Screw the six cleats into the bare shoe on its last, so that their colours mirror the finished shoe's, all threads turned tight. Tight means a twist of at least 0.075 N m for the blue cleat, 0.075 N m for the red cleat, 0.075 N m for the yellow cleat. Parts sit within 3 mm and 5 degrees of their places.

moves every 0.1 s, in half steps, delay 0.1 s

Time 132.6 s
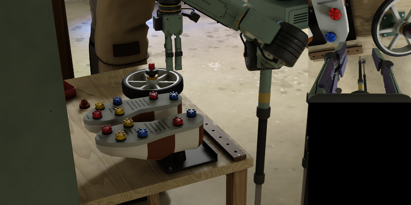C526 R507633602499600499479500598050e579612564

R536500522
R519500510
R506500503
hold
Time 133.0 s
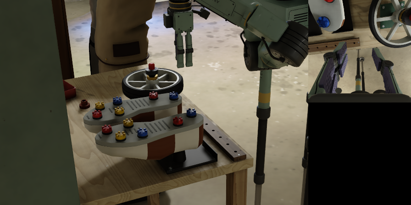C526 R512633605500600500478500597050e582612564

hold
hold
hold
hold
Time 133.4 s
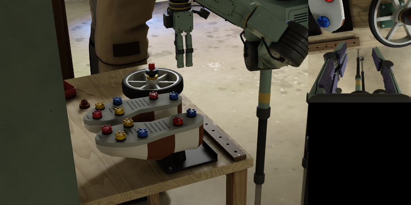C526 R512633605500600500478500597050e582612564

hold
hold
hold
hold
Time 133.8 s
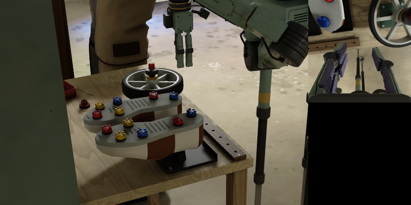C526 R512633605500600500478500597050e582612564

done
